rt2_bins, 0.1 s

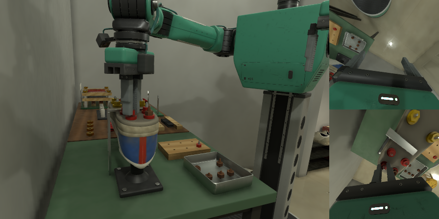R 753 -57 193, 1 0 -100, -94 -34 -1, 15. L 473 253 295, -1 0 -100, 0 100 0, 110. Camera 1001 299 286, -68 -70 -21, -72 69 4

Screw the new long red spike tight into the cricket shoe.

0 128 128 128 127 129 95 255 128 128 128 128 128 128 0
